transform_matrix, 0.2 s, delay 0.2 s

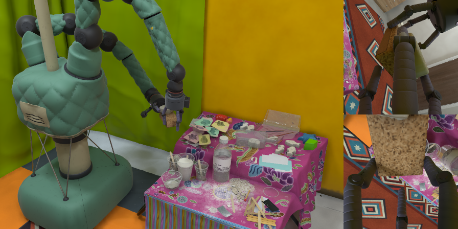R 105 -546 303, 7 7 -99, 98 -21 5, 72. L 173 -470 306, -67 -75 0, 1 0 100, 74. Camera -949 -1107 948, 79 43 -45, 47 -88 -1
right matrix: 0.207 0.976 0.069 0.105 0.975 -0.212 0.074 -0.546 0.087 0.052 -0.995 0.303; gripper: 0.072
left matrix: 0.746 0.006 -0.666 0.173 -0.666 -0.001 -0.746 -0.470 -0.005 1.000 0.003 0.306; gripper: 0.074

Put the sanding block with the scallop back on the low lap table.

right matrix: 0.207 0.976 0.070 0.105 0.974 -0.212 0.075 -0.546 0.088 0.052 -0.995 0.303; gripper: 0.062
left matrix: 0.749 0.006 -0.663 0.155 -0.663 -0.001 -0.749 -0.491 -0.005 1.000 0.004 0.299; gripper: 0.034
